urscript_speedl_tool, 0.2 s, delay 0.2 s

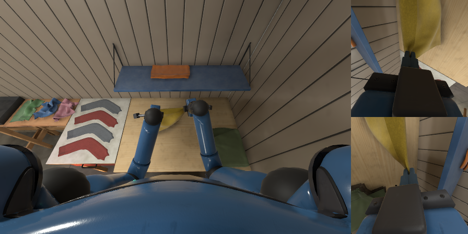R 77 593 446, -14 78 62, -18 -63 75, 4. L -123 590 400, -14 78 62, -13 60 -79, 4. Base. Head 0 58. Camera 898, 0 85 53, 100 0 0

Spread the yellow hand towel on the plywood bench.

speedl(in_tool([-0.002, 0.005, -0.004, -0.03, -0.04, 0.03]), a=5) # right
rq_move(251) # right
speedl(in_tool([0.000, -0.011, -0.004, 0.04, -0.01, 0.06]), a=5) # left
rq_move(250) # left
set_base([0.000, 0.000, 0.00])
set_head([0.00, 0.00])
